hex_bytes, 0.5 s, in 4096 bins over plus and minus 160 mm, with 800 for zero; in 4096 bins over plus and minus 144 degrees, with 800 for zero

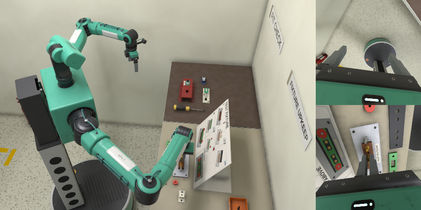R 106 1368 943, -1 100 0, -99 -1 12, 6. L -177 1209 1554, 0 100 0, 39 0 -92, 110. Base. Camera 1437, -1 71 70, 100 2 0

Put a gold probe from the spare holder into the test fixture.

801803857800800800FEE800800800800800800000800800800
